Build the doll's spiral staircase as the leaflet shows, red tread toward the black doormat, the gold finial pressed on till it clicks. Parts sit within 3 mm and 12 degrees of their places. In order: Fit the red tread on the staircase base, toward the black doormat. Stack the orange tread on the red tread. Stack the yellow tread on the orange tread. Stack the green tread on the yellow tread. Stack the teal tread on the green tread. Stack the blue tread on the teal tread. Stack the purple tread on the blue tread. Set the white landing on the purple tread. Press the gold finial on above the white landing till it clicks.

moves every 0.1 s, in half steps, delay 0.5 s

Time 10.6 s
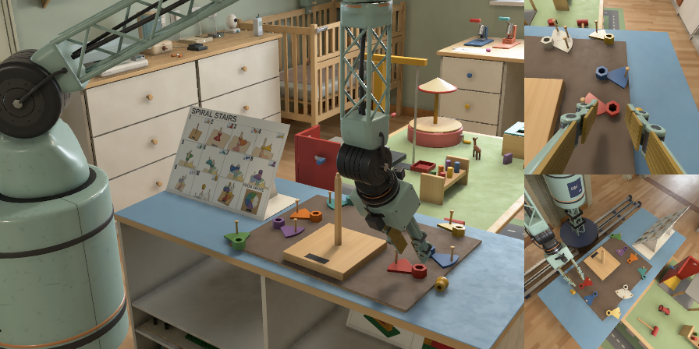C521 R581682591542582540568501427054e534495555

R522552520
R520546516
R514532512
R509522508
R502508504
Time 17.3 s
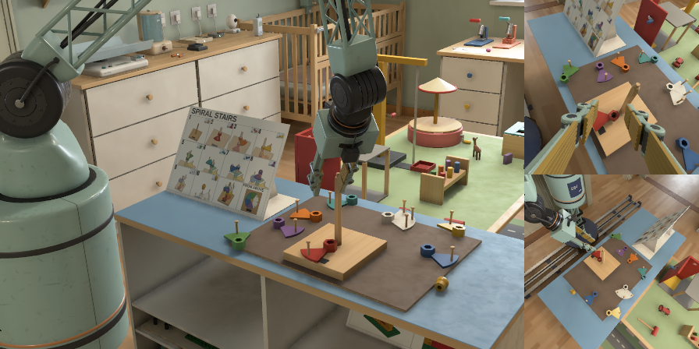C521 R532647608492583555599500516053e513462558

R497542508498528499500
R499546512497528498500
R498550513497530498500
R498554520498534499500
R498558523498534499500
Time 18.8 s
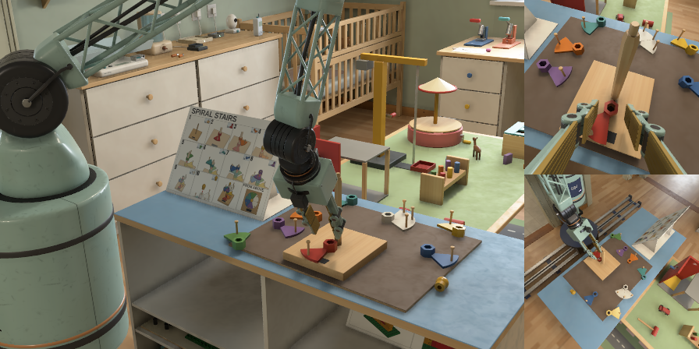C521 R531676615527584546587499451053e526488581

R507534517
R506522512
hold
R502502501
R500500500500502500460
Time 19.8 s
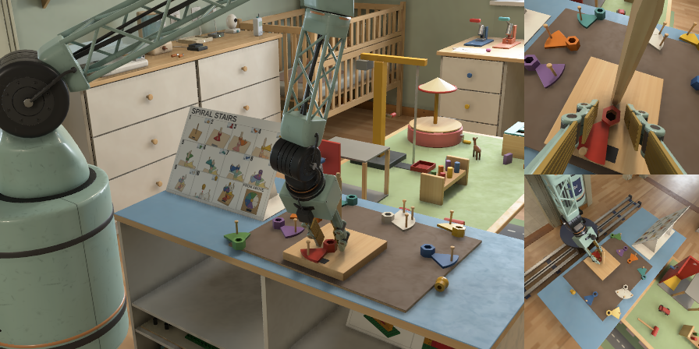C521 R534689621527584547587499451053e530501588

hold
hold
R500480493500498500500
R500456486500496500500
R499424477502490501500
R501402474502486501500
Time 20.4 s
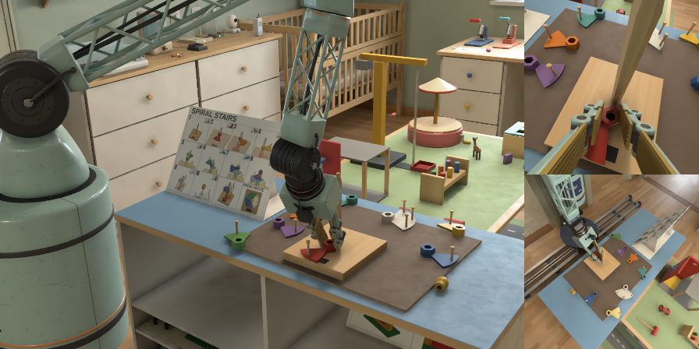C521 R534689621527584547587499451031e530501588

R501390471501484503500
R501386474501484503500
R503388482501484503500
R502386487501484503500
R506388502502484501500
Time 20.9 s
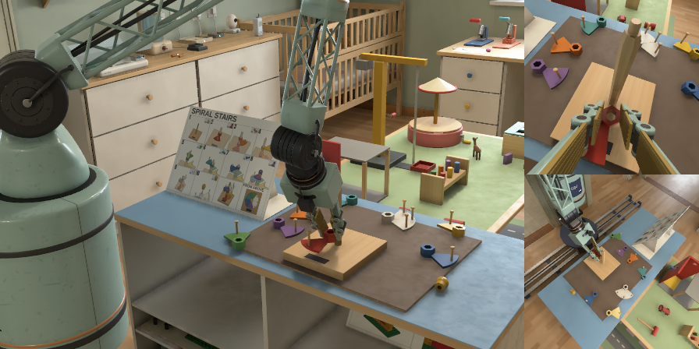C521 R534675617525584548590499456031e525486580

R510400517502482501500
R516426540502482501500
R521456558502484501500
R524486568502486501500
R521504561502490501500
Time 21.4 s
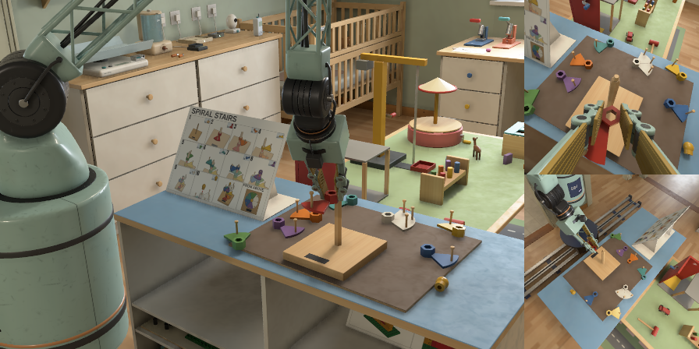C521 R535645613518584551595499468031e507457567

R514508536
hold
hold
R501500498501500498500
hold
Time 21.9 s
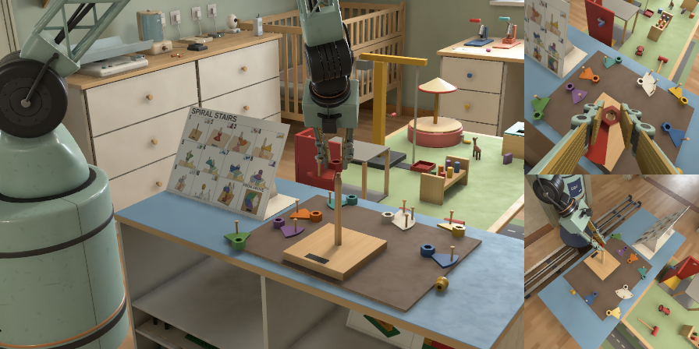C521 R540635628509585553598501482031e499450572

R502512501
R500524500
R502530501
R500526500
R500522500
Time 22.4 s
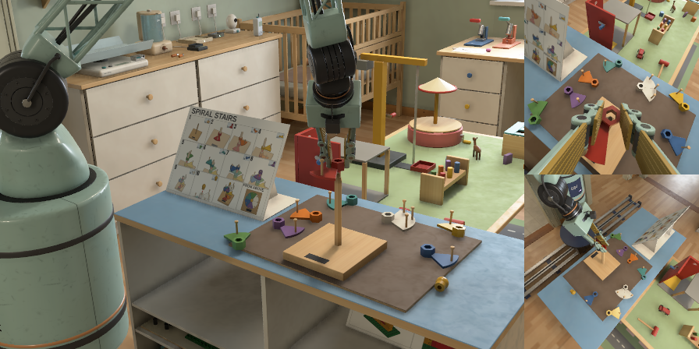C521 R540635628510584554598500482031e500451573

R499528502
R500548500
R500570500
R500584500
R500582500
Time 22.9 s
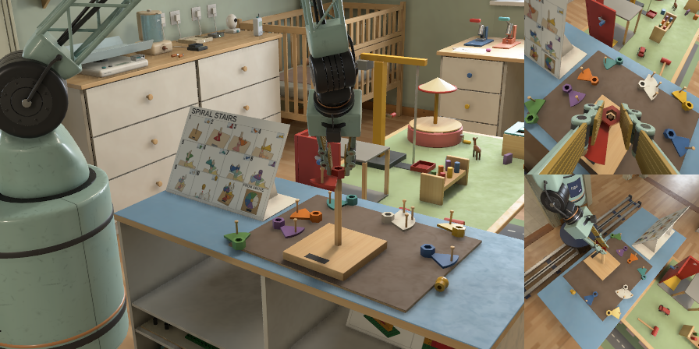C521 R540642628510584554598500482031e504456575

R500582500
R500582500
R500582500
R500582500
R500582500
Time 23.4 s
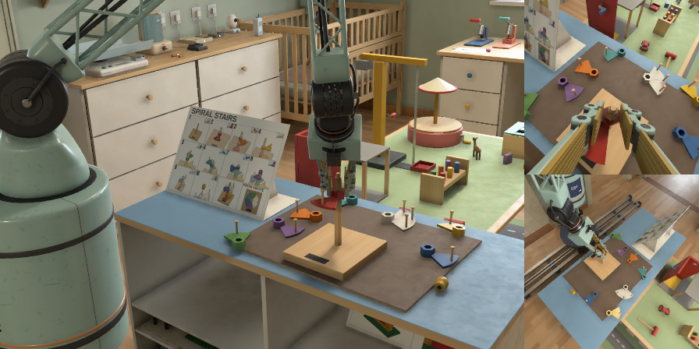C521 R540661628509584554598500482031e516472578

R500576500
R500554500
R500528500498500499517
hold
hold
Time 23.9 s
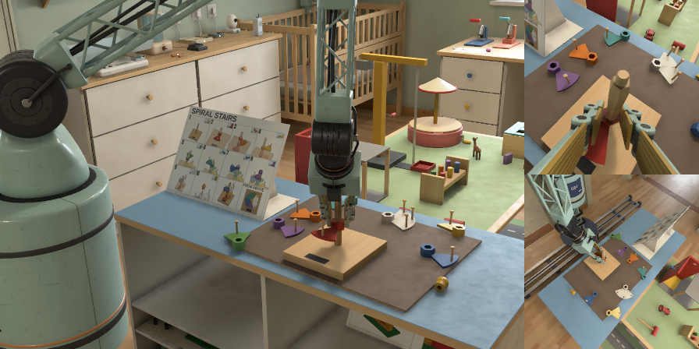C521 R540681628509584554598500482031e528493581

hold
R500500500
hold
hold
hold
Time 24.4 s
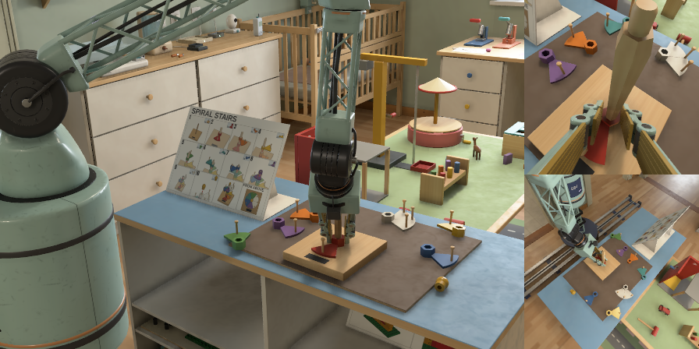C521 R540689628510584554598500482048e531500583

R501486516500498500500
R503470534500494500503
R502450560500486500500
R502436577500480500500
R500428585500474500500
R493428580502470501500
R487432571502468501500
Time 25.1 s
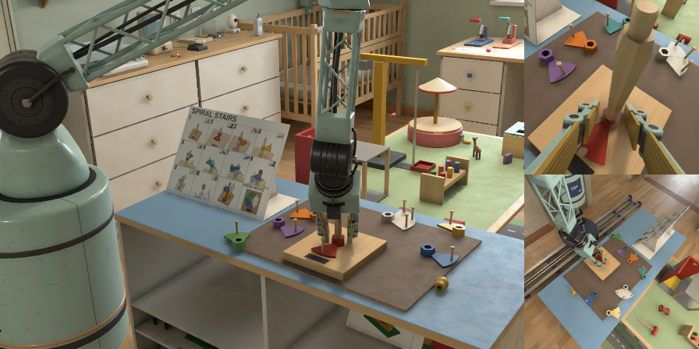C521 R540687630509584554599500483048e529497585

R483438563503466502500
R480444554503464502500
R477454547503460502503
R474460538503460502500
R474468531503460502500
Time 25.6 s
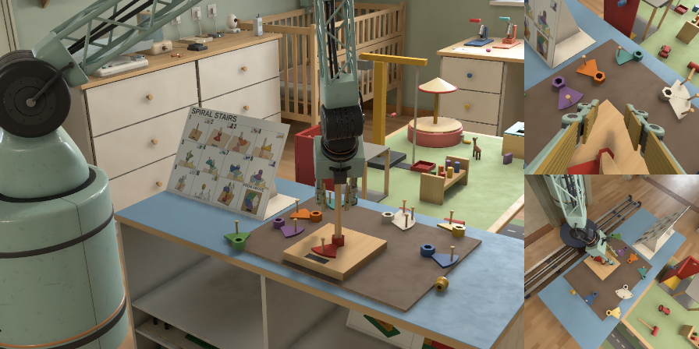C521 R539668652497584554600500507051e517482595

R475476522503460502500
R476486517503460502500
R475494515503460502500
R475500512501460503500
R479510510501460503500
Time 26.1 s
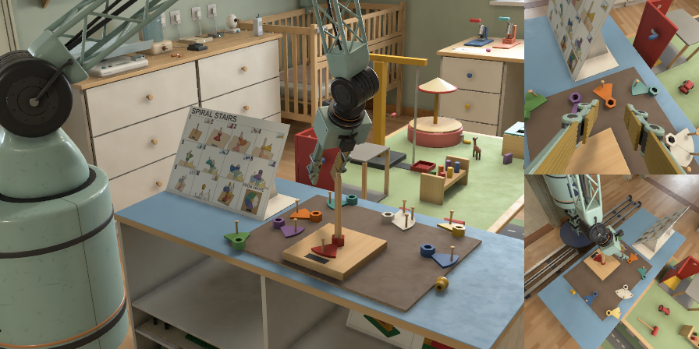C521 R533656663478584550591500541054e510476601

R485520507502460501500
R493532507502462501500
R499540512501462503500
R509554516501460503500
R520566521502460501500
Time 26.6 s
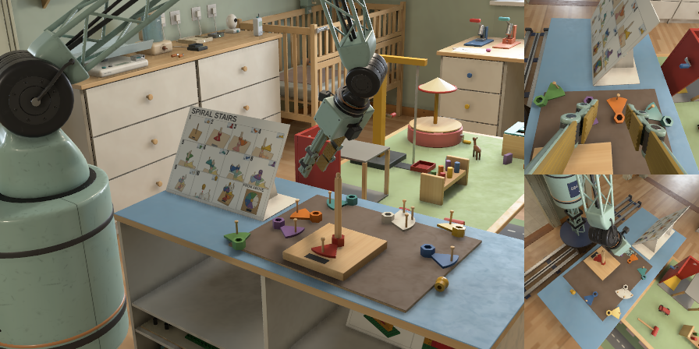C521 R526655667461583539571500571054e510481606

R531576529500462500500
R541582536501466498500
R544576535501472498500
R537556528501480498500
R521530519
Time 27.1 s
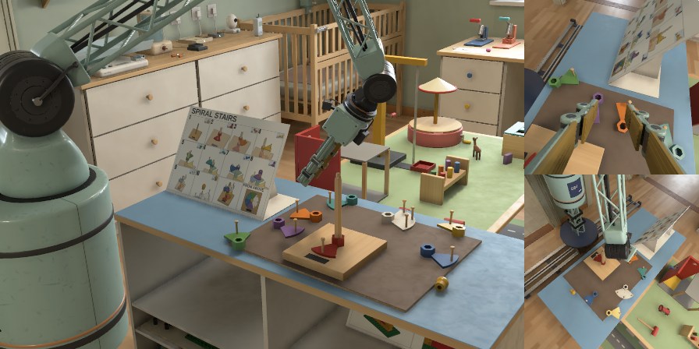C521 R527665669448582525544500590054e515499617

R506512509
hold
R502498501502502497500
hold
hold
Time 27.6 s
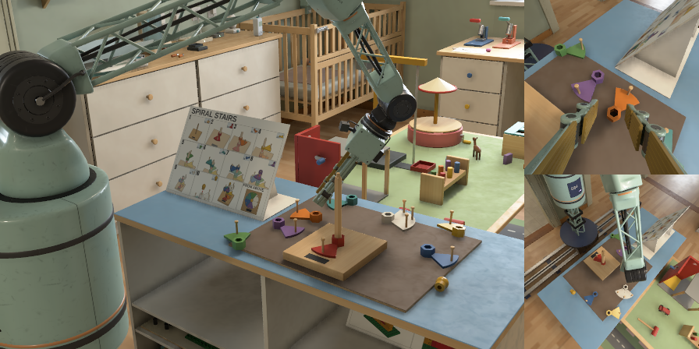C521 R537683677442581509518502598054e520526626

hold
hold
hold
R489520502
R478542504
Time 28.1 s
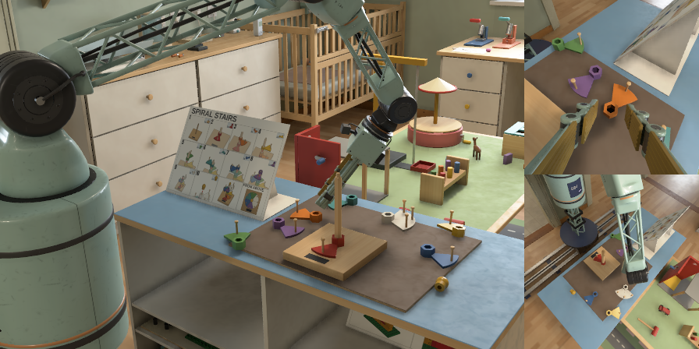C521 R537682678444582511519500598054e520524626

R471556507
R474550506
R481534504
R489520502
R494508501
hold
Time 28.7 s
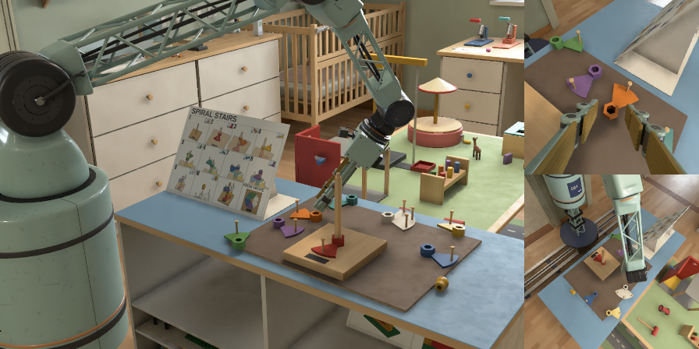C521 R534688678444582510519500598054e519528628

hold
R500498500500500500460
R500500500500500500460
R500500500500500500460
R500500500500500500460
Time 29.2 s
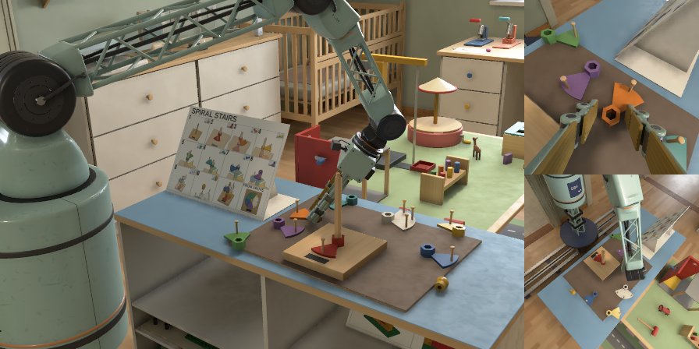C521 R530695679444582511519500598054e519531630

R500500500500500500467
hold
hold
hold
hold
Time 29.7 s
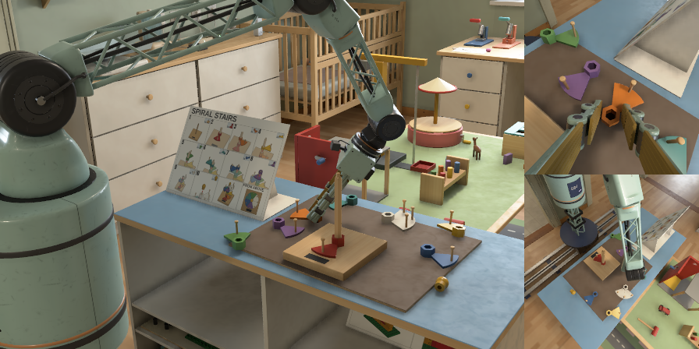C521 R530695679444582511519500598032e519531630

hold
R500502500
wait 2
R497482501500506500500
R493458500500512500500
R491428499500524500500
R490414498500532500500
R490410493502538501500
R492418490501538503500
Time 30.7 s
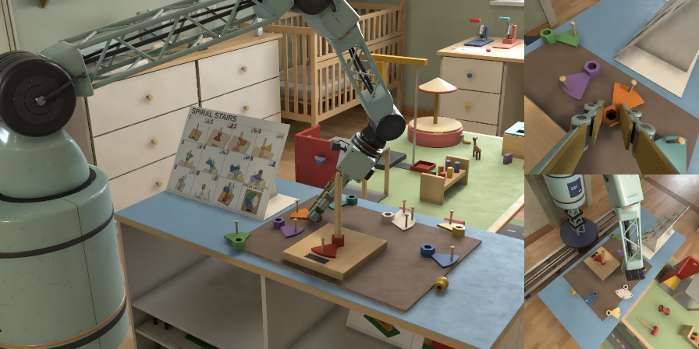C521 R529693679444582512522500598031e519530629

R495428489499538504500
R495434489499536504500
R497438486501536503500
R498444482501538503500
R498450482501538503500
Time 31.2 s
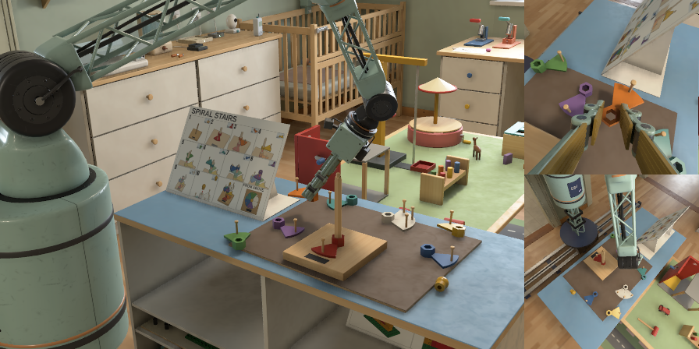C521 R527672678452583529551499586031e515504621

R500454483499536502500
R500458483499536502500
R501460481499536502500
R501464481500536500500
R500466478499536502500
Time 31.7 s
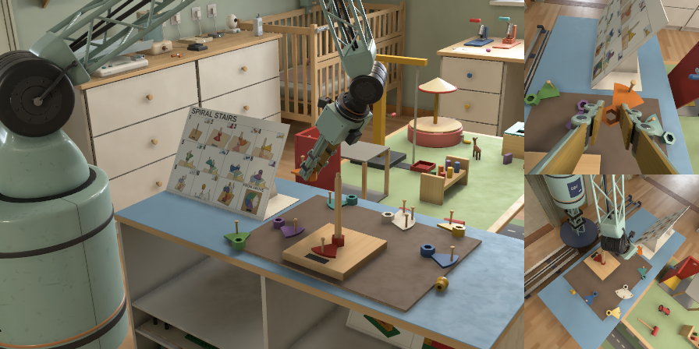C521 R526657674464582545578499563031e510484610

R502470480499538502500
R502472480499538502500
R502474480500536500500
R503476478498536499500
R505478479498538499500
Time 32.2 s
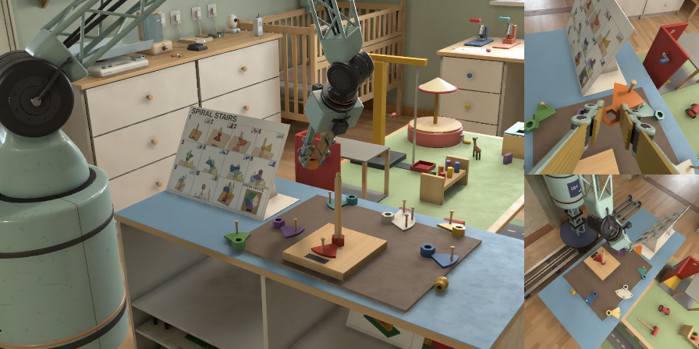C521 R527648669479582553593500536031e504470602

R505480479498538499500
R505482479498538499500
R505482479500536500500
R505484479500536500500
R505488479498536499500
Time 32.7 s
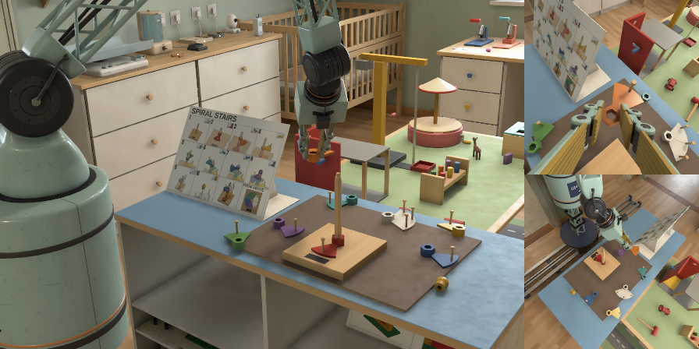C521 R528641664499582557600500502031e497459598

R506488477498538499500
R506486477498538499500
R507488476497540501500
R507490476497540501500
R508492479497538498500
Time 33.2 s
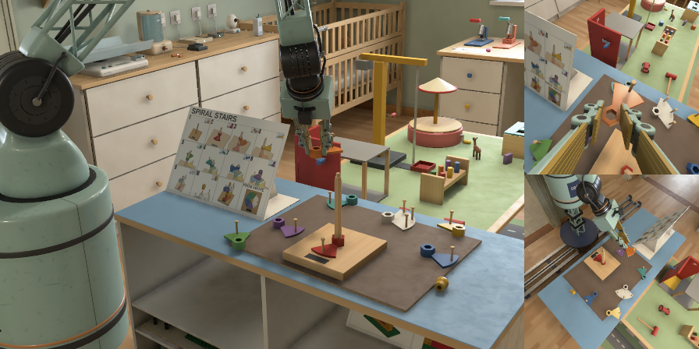C521 R529636657519582554594501466031e491453598

R509492477497538498500
R509494477497540498500
R507494476497540498500
R506496477497540498500
R508496479497540498500
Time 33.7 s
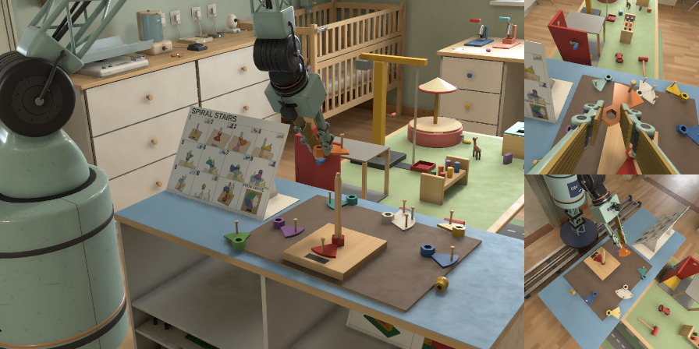C521 R531634651535582546578501438031e484448601

R510498478498540499500
R510498478497540498500
R509500480497540498500
R508500481497542498500
R509500480497542498500
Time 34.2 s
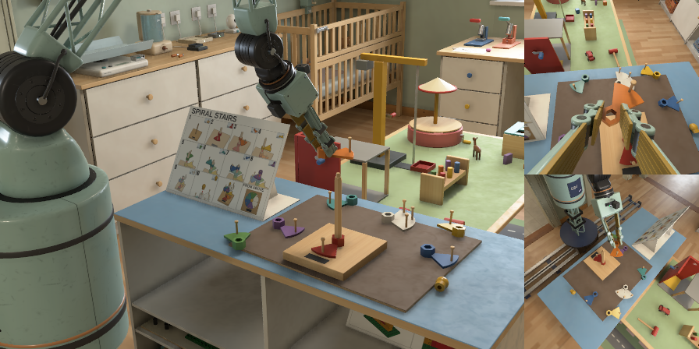C521 R533632644549582529549501413031e477446607

R509502480497540498500
R508502481498540499500
R509502484498540499500
R510504485496538499500
R510504485497538498500
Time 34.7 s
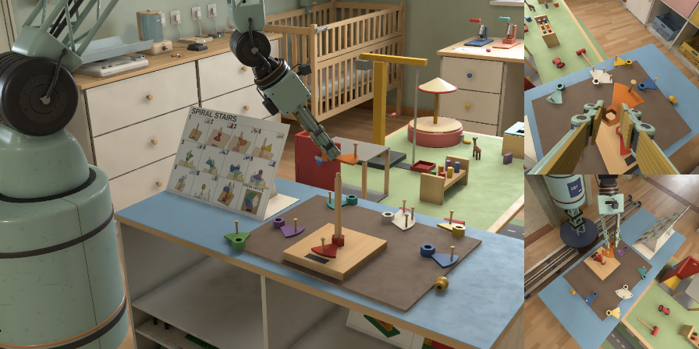C521 R535633638556582509515501401031e472447614

R510506485498538499500
R509504487498538499500
R508504488498538499500
R507506490498540499500
R507506490498540499500
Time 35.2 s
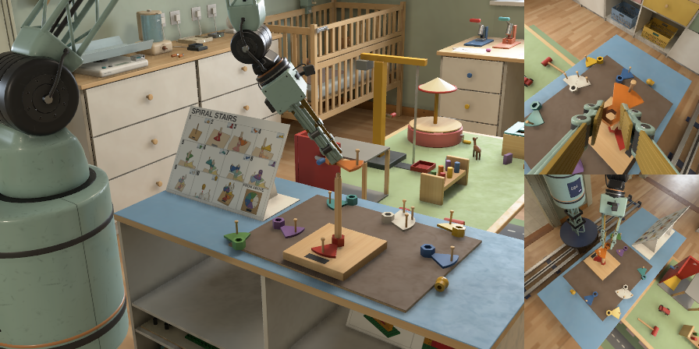C521 R538633633556582489480500402031e469449620

R506506492498538499500
R505504493498532499500
R502502497500524500500
R501502498500514500500
hold
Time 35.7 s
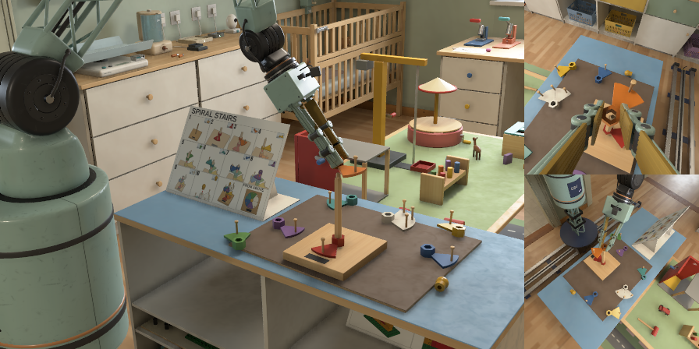C521 R539635630549582472450500413031e470454625

hold
hold
R500512500
R500524500
R502528501
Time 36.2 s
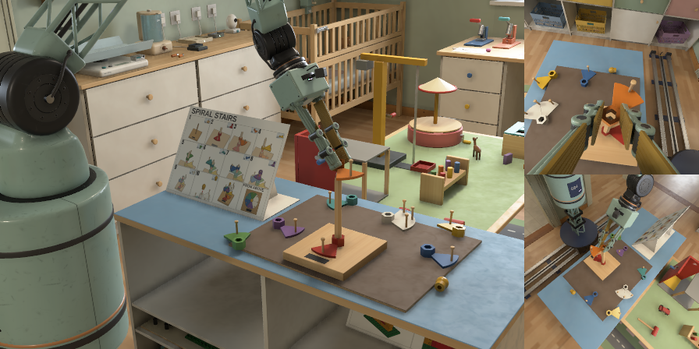C521 R540635629543582462435499424031e472457628

R500526500501502498500
R500524500
R500528500
R500542500
R500560500500498500500
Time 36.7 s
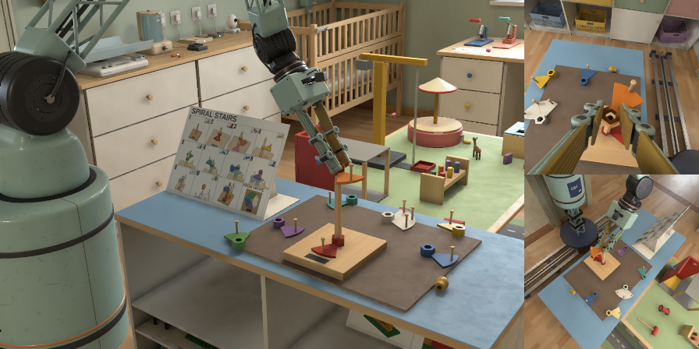C521 R540640629543582462435499424031e474460630

R500572500
R500572500
R500572500
R500572500
R500572500
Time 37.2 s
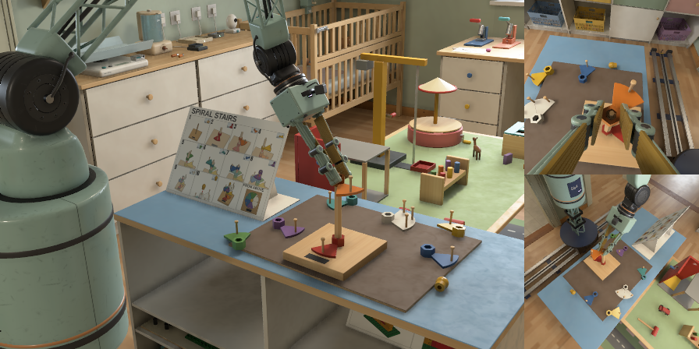C521 R540649629543582462434500424031e478468634

R500572500
R500570500
R500566500
R500548500
R500524500502500501517
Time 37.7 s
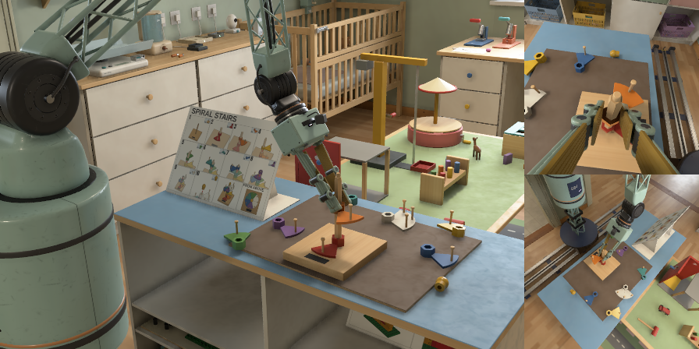C521 R540669629543582462435499424031e485484642

R500508500
hold
hold
hold
hold
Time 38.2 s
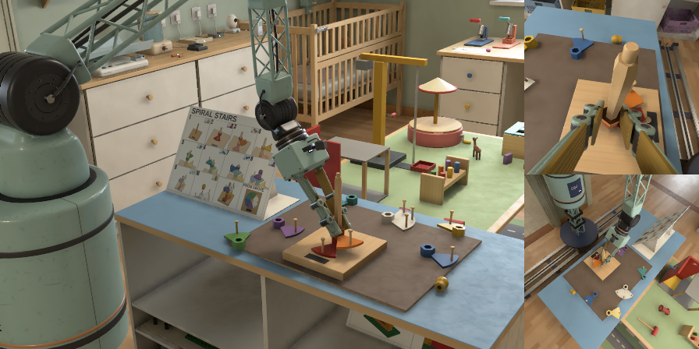C521 R540683629544582462435500424031e490497647

hold
R512486494500490500500
R525472488500480500500
R539458483502472501500
R549454483502466501503
R558450479502462501500
